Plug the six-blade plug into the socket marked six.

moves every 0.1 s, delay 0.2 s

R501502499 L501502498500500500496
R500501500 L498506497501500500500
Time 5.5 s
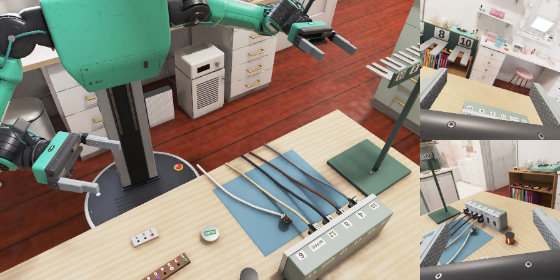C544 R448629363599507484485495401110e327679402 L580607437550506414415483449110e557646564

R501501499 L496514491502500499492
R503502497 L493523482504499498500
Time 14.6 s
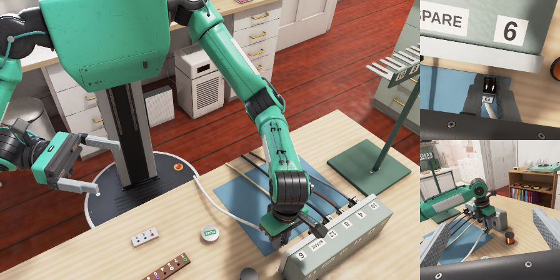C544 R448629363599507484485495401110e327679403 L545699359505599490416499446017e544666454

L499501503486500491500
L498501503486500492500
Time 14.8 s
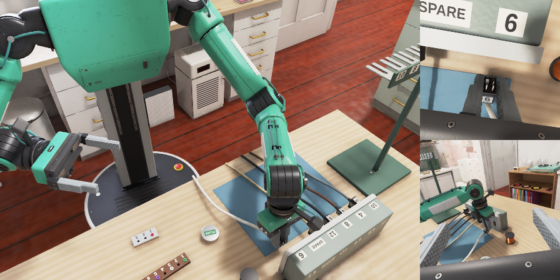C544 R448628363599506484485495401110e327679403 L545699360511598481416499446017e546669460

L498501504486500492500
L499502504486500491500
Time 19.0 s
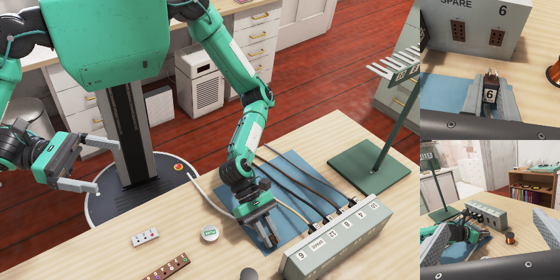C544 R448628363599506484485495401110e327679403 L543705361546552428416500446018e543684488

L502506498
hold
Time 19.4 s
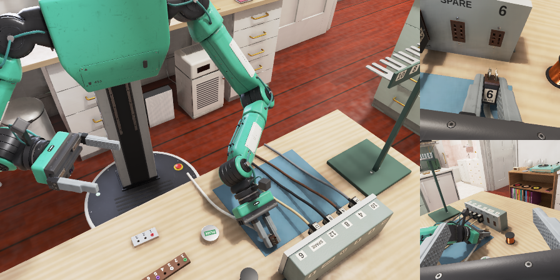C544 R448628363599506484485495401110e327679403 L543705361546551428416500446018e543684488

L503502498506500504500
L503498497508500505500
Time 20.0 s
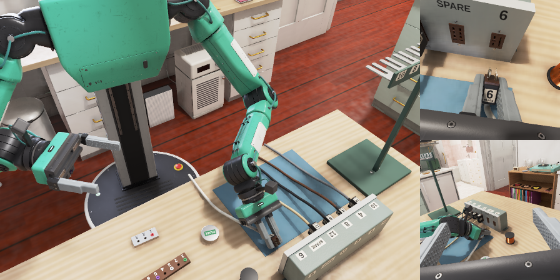C544 R448629363599507484485495401110e327679403 L544704360542563435416500446017e546681484

L503499497514500510500
L503500497514500510500
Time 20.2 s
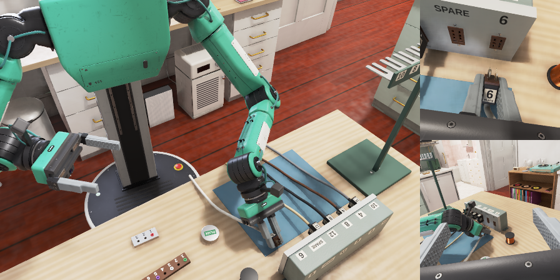C544 R448628363599507484485495401110e327679403 L544703360537573443416500446017e546678477

L503501497514500509500
L503501497515499509500
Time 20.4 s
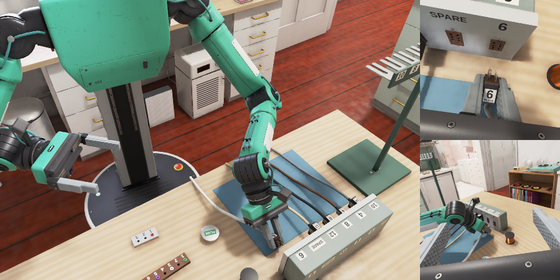C544 R448628363599507484485495401110e327679403 L545702360531582451416500446017e547676472

L503502498515499510500
L502501497514500510500
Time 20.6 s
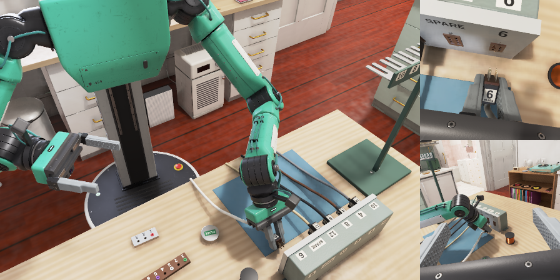C544 R448628363599507484485495401110e327679403 L545702359525588461416500446017e546673467

L503501497514500509500
L502500498512500508500
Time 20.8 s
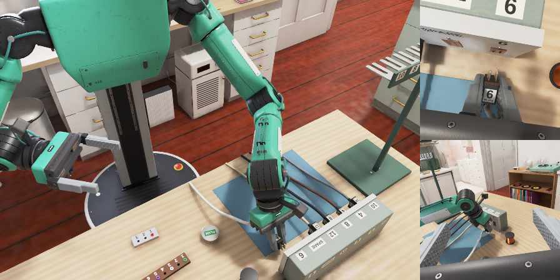C544 R448628363599507484485495401110e327679403 L545702359520593469416500446017e546671464

L502500498510500507500
L502501498507500505500
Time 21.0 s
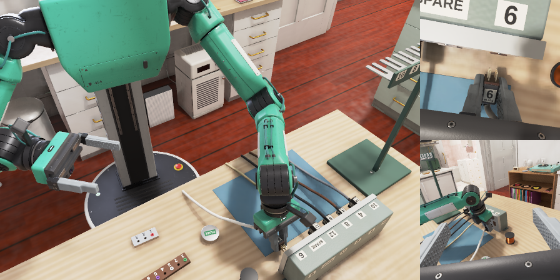C544 R448628363599507484485495401110e327679403 L546702358513597479416500446017e545668459

L502501498505500503500
hold
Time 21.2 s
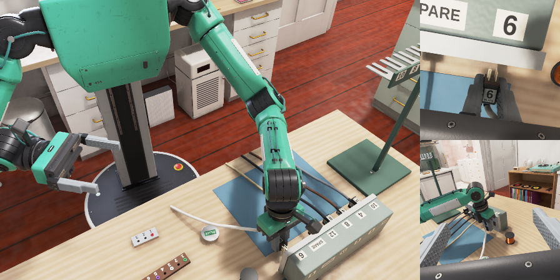C544 R448628363599507484485495401110e327679403 L545702358508599487416499446017e544666455

hold
hold
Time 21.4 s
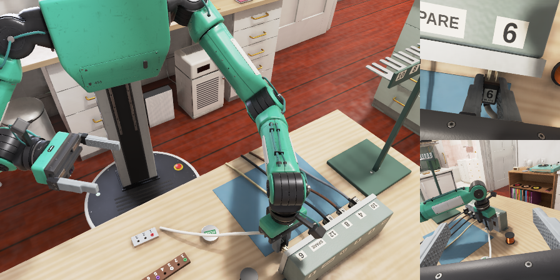C544 R448628363599507484485495401110e327679403 L546701358505599491416500446017e544664452

L502502499
L502502497501499501500
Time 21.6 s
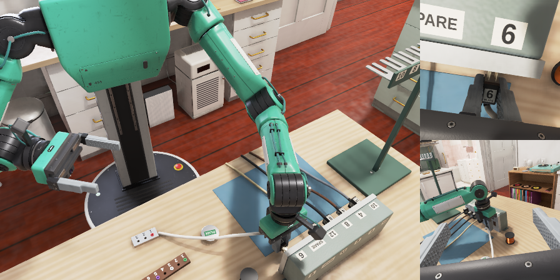C544 R448628363599507484485495401110e327679403 L546701358506599491416500446017e544664452

L503501494502499502500
L504500493502500502500
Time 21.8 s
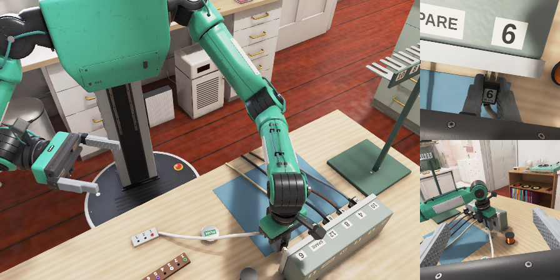C544 R448628363599507484485495401110e327679403 L546701358506599491416500446017e544664452

L504501494
L503502496
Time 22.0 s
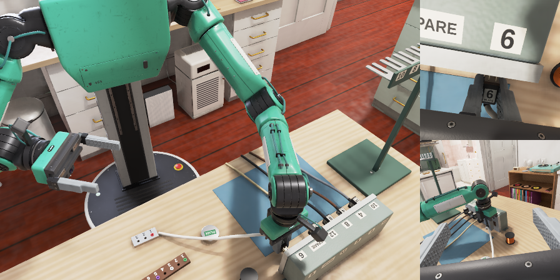C544 R448628363599507484485495401110e327679403 L546701356504600493416499445017e543662450

L503502497
L503503497
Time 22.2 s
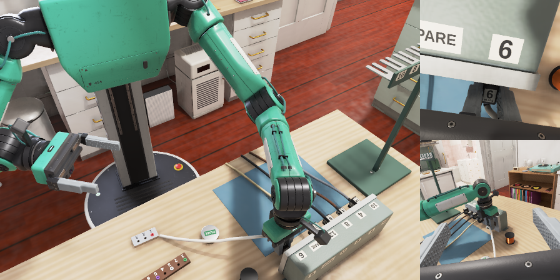C544 R448629363599507484485495401110e327679403 L547701355504600493416499446017e543662449

hold
L502504498
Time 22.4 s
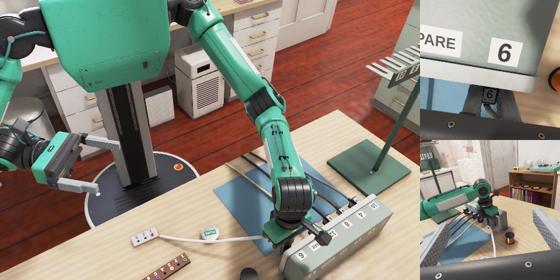C544 R448628363599507484485495401110e327679403 L547701355504600493416499446017e543662449

L502505498
L503504497
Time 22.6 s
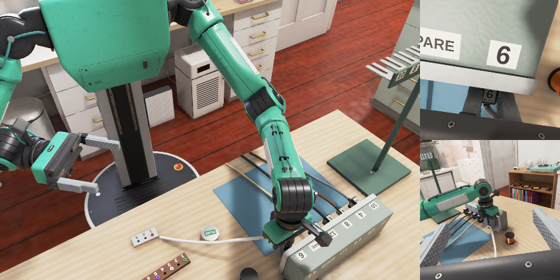C544 R448628363599506484485495401110e327679403 L547701355504600493416499446017e542661448

L505503495
L505503494
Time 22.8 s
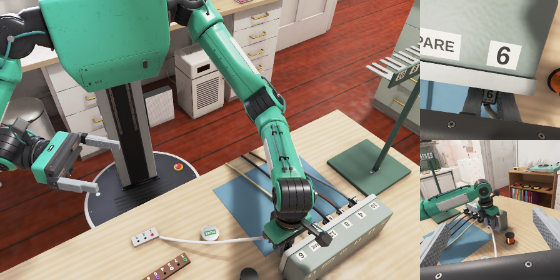C544 R448628363599506484485495401110e327679403 L547701355504600493416499446017e542661448

hold
hold
